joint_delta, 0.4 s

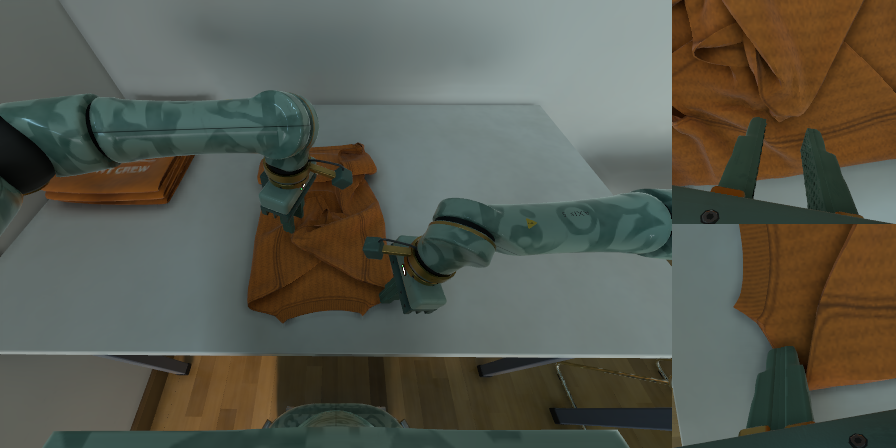R joints 86 44 -99 132 -133 78 151, 352 -94 16, -3 29 -96, 99 10 0, 0. L joints 99 24 -95 102 117 -107 1, 483 81 74, 2 7 -100, -93 37 1, 28. Torso joints 236. Base. Head 0 54. Camera 183 0 480, 58 0 -81, 0 -100 0

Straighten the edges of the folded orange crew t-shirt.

R499499500497502499499501 L495410518340514517501499 B500500500 E500500
